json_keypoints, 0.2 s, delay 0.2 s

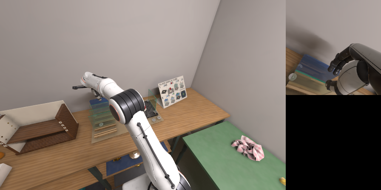R 802 248 265, 6 -3 -100, 99 -14 7, 24, tips 21 43 177, 34 89 178, 9 89 178, -14 57 93, -31 55 84. Base. Camera 24 127 791, 76 -28 -59, -35 -94 0
{"arm": {"points": [794.7, 250.8, 384.5, 780.3, 250.7, 263.3, 824.1, 244.5, 266.2], "thumb": [21.2, 43.3, 176.6], "index": [33.6, 88.9, 178.2], "middle": [9.4, 89.1, 177.9], "ring": [-14.0, 57.1, 93.5], "little": [-30.7, 55.2, 84.4]}, "base": [0.0, 0.0, 0.000]}

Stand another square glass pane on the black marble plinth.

{"arm": {"points": [796.6, 264.0, 319.8, 782.7, 263.5, 198.6, 827.0, 263.5, 201.6], "thumb": [21.2, 42.9, 176.6], "index": [33.2, 88.8, 178.2], "middle": [9.6, 89.6, 177.9], "ring": [-14.1, 57.1, 93.4], "little": [-30.5, 55.8, 84.0]}, "base": [0.0, -0.1, 0.000]}
